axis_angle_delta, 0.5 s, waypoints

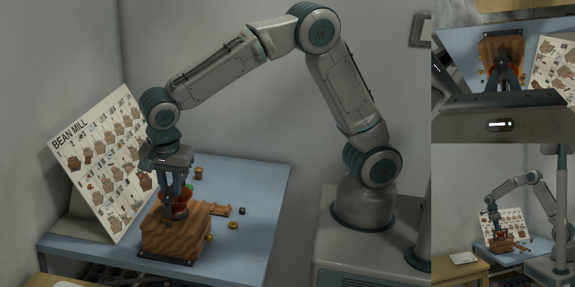R 504 214 173, 0 -21 -98, 100 0 0, 22. Camera 169 1090 767, 23 -86 -46, -97 -26 1

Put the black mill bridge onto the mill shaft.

position: 0.0 0.0 -0.5; rotation: -0.78 -0.47 -0.41 0.1; gripper: 3.2
